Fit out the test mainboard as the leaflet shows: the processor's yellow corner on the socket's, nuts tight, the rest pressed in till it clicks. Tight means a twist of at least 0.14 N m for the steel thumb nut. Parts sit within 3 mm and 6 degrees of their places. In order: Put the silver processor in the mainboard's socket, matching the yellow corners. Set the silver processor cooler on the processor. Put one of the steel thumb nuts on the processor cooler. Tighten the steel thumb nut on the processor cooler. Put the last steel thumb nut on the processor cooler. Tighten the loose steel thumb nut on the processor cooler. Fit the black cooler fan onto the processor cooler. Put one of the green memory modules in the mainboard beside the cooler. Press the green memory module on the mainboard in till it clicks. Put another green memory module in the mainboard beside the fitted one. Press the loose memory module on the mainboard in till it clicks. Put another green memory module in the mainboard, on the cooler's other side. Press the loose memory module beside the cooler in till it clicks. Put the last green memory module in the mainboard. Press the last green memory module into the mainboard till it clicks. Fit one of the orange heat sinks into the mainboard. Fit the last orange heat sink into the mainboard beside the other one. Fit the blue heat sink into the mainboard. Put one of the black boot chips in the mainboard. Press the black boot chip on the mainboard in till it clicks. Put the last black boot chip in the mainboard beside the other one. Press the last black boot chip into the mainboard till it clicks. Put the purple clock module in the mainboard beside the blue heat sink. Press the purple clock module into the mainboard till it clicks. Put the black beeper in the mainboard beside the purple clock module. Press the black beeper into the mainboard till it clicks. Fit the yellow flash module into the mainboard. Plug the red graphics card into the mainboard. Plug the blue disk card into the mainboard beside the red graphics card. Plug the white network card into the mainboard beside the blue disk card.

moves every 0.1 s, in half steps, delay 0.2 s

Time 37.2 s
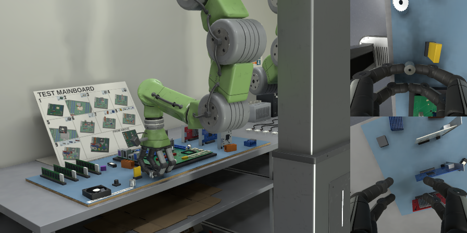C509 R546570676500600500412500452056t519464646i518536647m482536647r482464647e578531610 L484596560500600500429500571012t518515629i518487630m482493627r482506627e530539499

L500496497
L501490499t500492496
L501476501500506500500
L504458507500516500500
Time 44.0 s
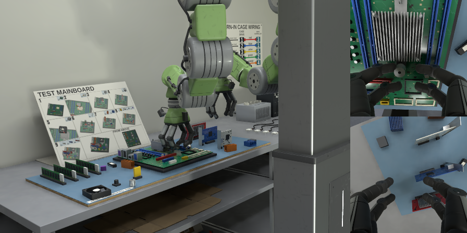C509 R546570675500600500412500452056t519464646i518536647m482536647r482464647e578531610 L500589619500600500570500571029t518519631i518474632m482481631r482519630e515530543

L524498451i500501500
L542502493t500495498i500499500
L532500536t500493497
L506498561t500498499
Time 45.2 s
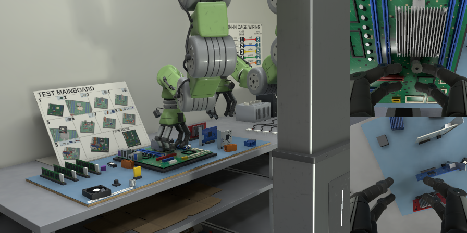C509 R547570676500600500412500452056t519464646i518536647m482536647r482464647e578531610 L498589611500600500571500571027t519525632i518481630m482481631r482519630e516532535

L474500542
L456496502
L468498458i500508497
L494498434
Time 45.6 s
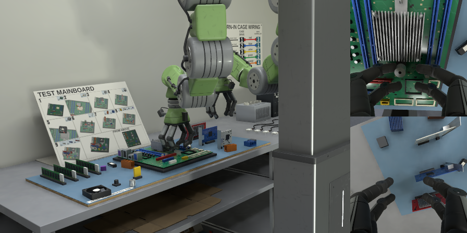C509 R546570675500600500412500452056t519464646i518536647m482536647r482464647e578531610 L500589619500600500570500571029t519519630i518474633m482481631r482519630e515530543

L524498451
L544504492i500499500
L532500536t500494497
L503498561t500499499
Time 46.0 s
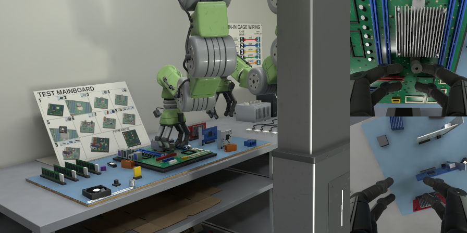C509 R547570676500600500412500452056t519464646i518536647m482536647r482464647e578531610 L498589611500600500571500571027t519524633i518482630m482481631r482519630e516532535

L474500542
L456496502
L468500458i500508498
L494496434
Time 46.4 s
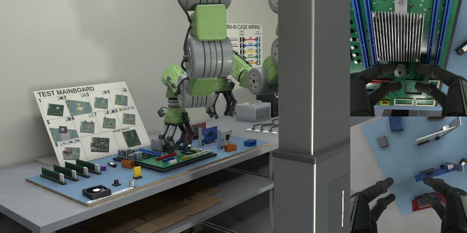C509 R546570675500600500412500452056t519464646i518536647m482536647r482464647e578531610 L499589619500600500570500571029t519519630i518474632m482481631r482519630e515530544

L524498451i500501500
L544502492i500499500
L532500536t500494498
L503498561t500498500
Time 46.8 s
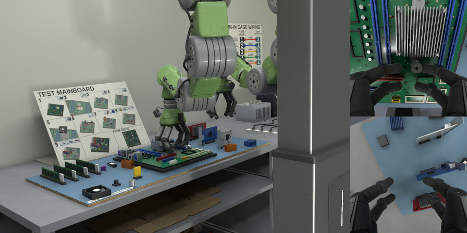C509 R547570676500600500412500452056t519464646i518536647m482536647r482464647e578531610 L498589611500600500571500571027t519524632i518482630m482481631r482519630e516532535

L474500542t500500501
L458498501t500501500
L468500458i500508498
L494496434
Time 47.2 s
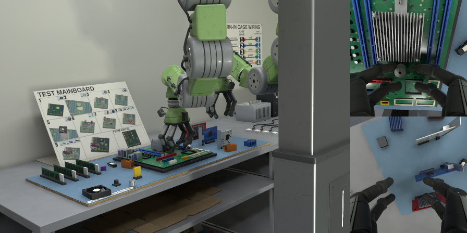C509 R546570675500600500412500452056t519464646i518536647m482536647r482464647e578531610 L499589619500600500570500571029t519519631i518474632m482481631r482519630e515530544

L524496451
L542502493t500495498i500499500
L532500536t500493498
L504500559t500498499
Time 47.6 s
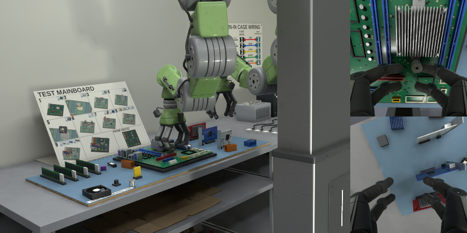C509 R547570676500600500412500452056t519464646i518536647m482536647r482464647e578531610 L498589611500600500571500571027t519525632i518482630m482481631r482519630e516532535

L474500542t499500500
L456496502t500501500
L468500458i500508498
L494498434
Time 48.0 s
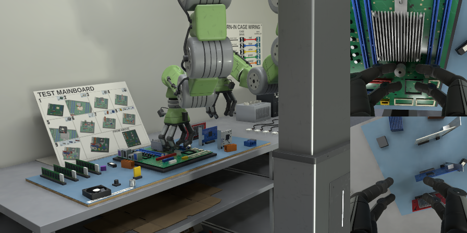C509 R546570675500600500412500452056t519464646i518536647m482536647r482464647e578531610 L499589619500600500570500571029t518519630i518474632m482481631r482519630e515530543

L524498451
L544502492i500499500
L533500535t500493498
L503498561t500498500i500499501
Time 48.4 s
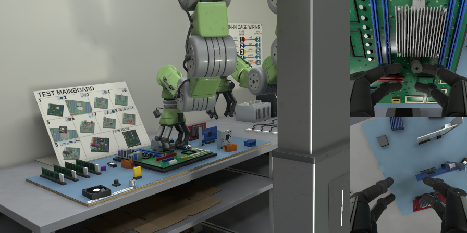C509 R547570676500600500412500452056t519464646i518536647m482536647r482464647e578531610 L498589611500600500571500571027t519525632i518482630m482481631r482519630e516532535

L474500542
L456496502t500501500
L468500458i500508497
L494498434
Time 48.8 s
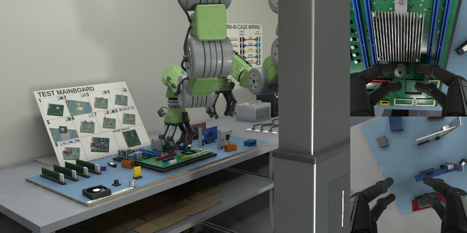C509 R546570675500600500412500452056t519464646i518536647m482536647r482464647e578531610 L499589619500600500570500571029t519519631i518474633m482481631r482519630e515530543

L524498451
L544502492i500499500
L532500536t500494498
L503498561
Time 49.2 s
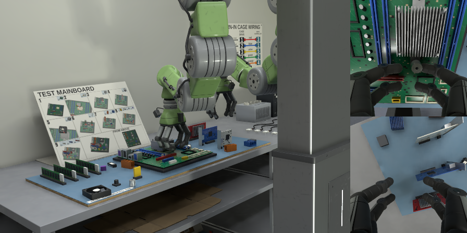C509 R547570676500600500412500452056t519464646i518536647m482536647r482464647e578531610 L498589611500600500571500571027t519525632i518482630m482481631r482519630e516532535

L480500544t500499500
L470496505
L480498475t500501500i500509497
L491498475i500506498
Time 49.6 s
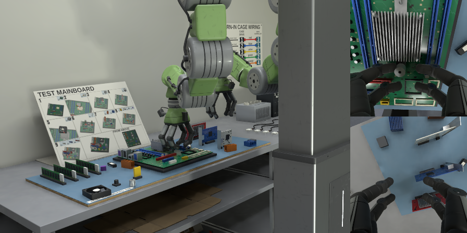C509 R546570675500600500412500452056t519464646i518536647m482536647r482464647e578531610 L500589619500600500570500571030t519519630i518473632m482481631r482519630e515530544

Li500501500
hold
Li500498501
hold
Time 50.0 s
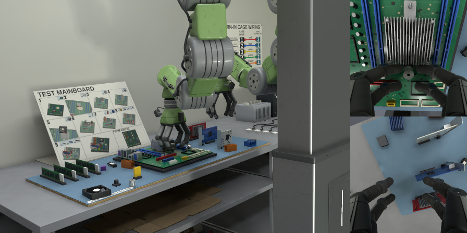C509 R546570676500600500412500452056t519464646i518536647m482536647r482464647e578531610 L497589616500600500571500571022t519520630i518482630m482481631r482519630e515531540

hold
L499500499
hold
hold
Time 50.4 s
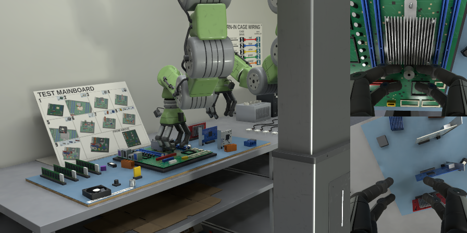C509 R546570676500600500412500452056t519464646i518536647m482536647r482464647e578531610 L497589616500600500571500571024t519520630i518480630m482481631r482519630e514531541

hold
hold
L497498497
L496498490
